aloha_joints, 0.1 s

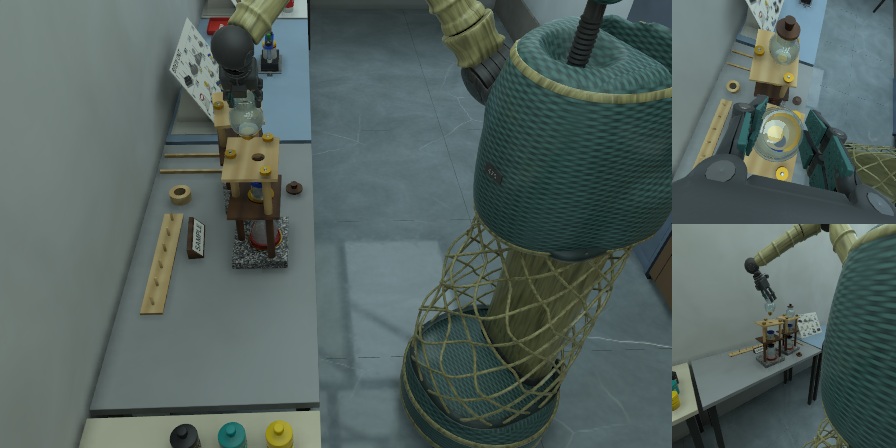R joints 151 26 18 104 -60 -86 145, 670 -395 1244, -21 -53 -82, -93 37 -1, 51. Torso joints 714. Base. Camera 993 786 1972, -32 -65 -69, -91 42 2
[2.638, 0.455, 0.316, 1.818, -1.046, -1.506, 2.539, 0.46, 0.714, 0.000, 0.000, 0.000]

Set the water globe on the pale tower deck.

[2.629, 0.449, 0.323, 1.865, -1.038, -1.483, 2.590, 0.33, 0.714, 0.000, 0.000, 0.000]
